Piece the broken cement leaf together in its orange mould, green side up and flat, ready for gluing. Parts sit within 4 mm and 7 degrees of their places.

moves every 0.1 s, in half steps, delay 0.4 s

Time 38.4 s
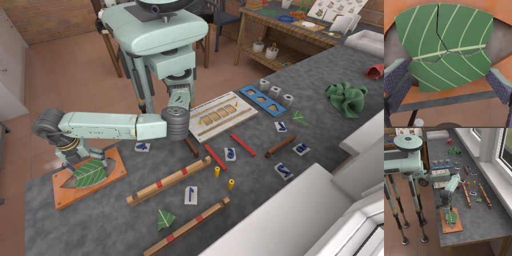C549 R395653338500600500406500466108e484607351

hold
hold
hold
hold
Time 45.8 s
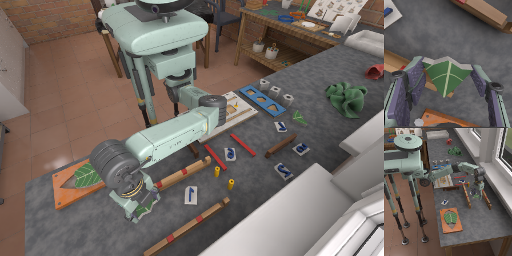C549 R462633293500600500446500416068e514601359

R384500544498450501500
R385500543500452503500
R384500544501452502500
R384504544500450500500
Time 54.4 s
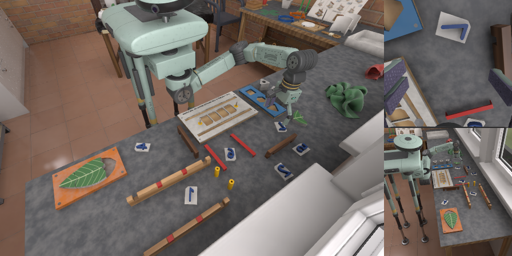C549 R590636388499600499524500403113e561605468

R576546524
R548556512500502497500e509518491
R521556505e500504507
R507540503e498500511
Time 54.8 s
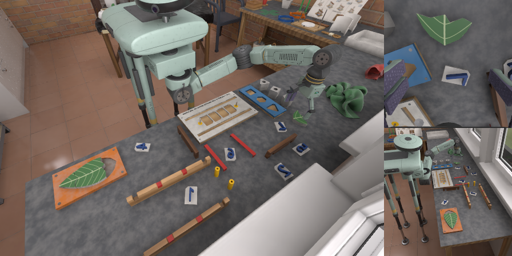C549 R617637396499600499520500402113e565608461

R503524500
hold
R499504498
hold
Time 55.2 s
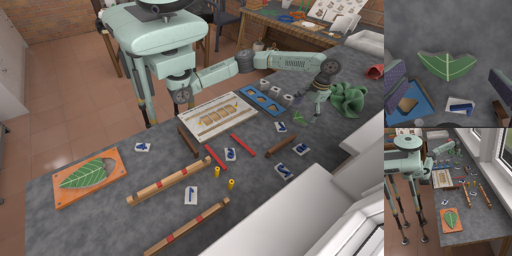C549 R631648401499600499517500401113e566611459

R500500500
hold
R500504500
R499510498
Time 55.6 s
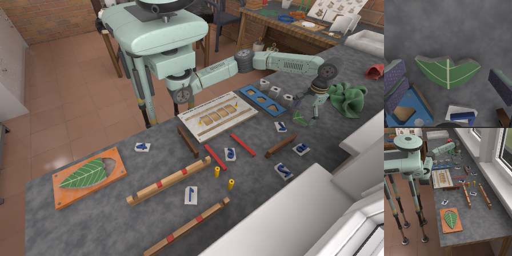C549 R631651401500600499517499401114e566611460

R497518500
R498522501503498500500
R498518501
R500512500500500500500
R501506502
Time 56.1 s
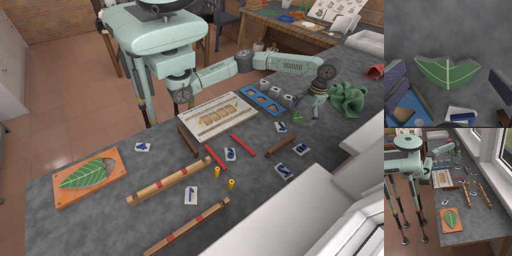C549 R631652401500600499517499401113e566612460

hold
hold
R500500500500500500473
hold
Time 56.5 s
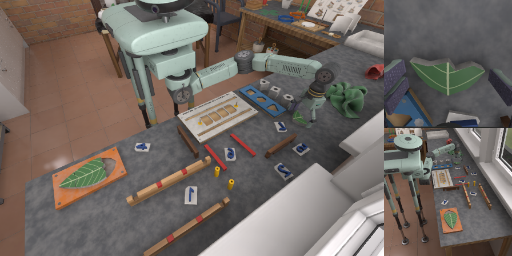C549 R631656401500600500518500402114e566614461

hold
hold
hold
R500500500
hold
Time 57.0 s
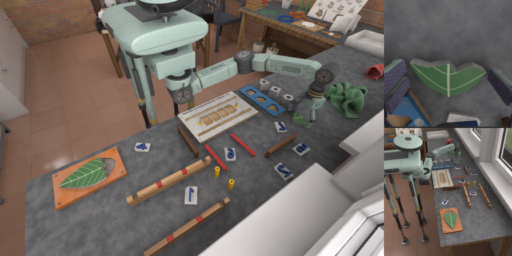C549 R631656401500600500518500402112e566614461

hold
hold
hold
R500490500
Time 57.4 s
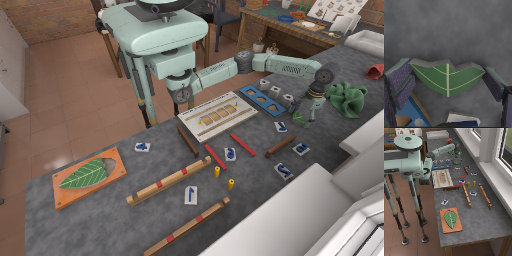C549 R631656401500600500518500402098e566614461

R500474500
R499450498
R492430496500504500500
R471422491500514500500
R448428486500522500500
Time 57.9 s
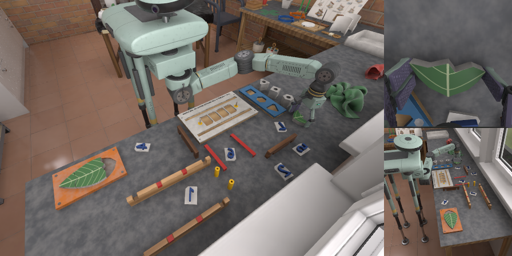C549 R631655401500600500518500402098e566613461

R418448478500532500500
R396472471500540500500
R385490467500542503500
R377496465500542503500
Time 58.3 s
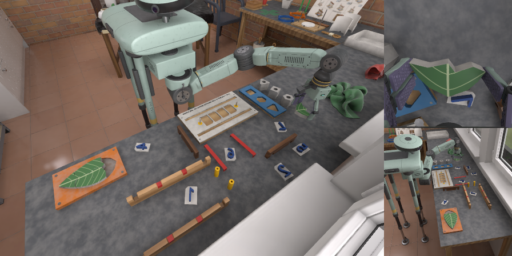C549 R627640400500600500511500401098e565607459

R374500465500544503500
R374500465500544503500
R377500465501542504500
R377500465501542504500e501496492
